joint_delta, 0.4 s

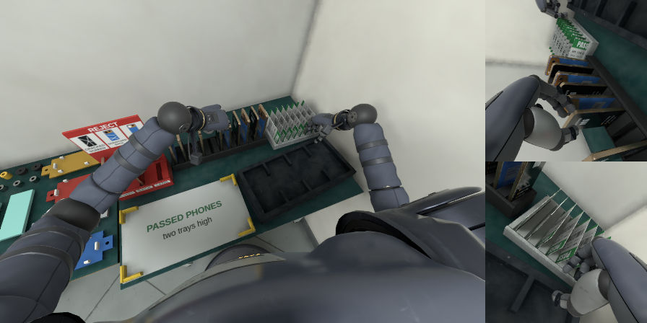R joints 0 34 17 102 45 -74 -16, 483 -435 98, 0 0 -100, 99 15 0, 18, tips 15 24 124, 15 70 125, 6 43 75, -10 40 67, -21 39 60. L joints 49 17 -59 103 38 -67 -31, 547 -54 201, 55 6 -83, -6 100 3, 18, tips 15 -30 125, 24 -63 125, 7 -63 125, -10 -40 66, -21 -39 59. Torso joints 778. Base. Camera 115 -20 674, 50 -15 -85, -29 -96 0

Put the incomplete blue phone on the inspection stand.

R500500500500501500500501t500500500i500500500m500500500r500500500l500500499 L546352475322469537499501t500500500i500500500m500500500r500500500l500500500 B500500500
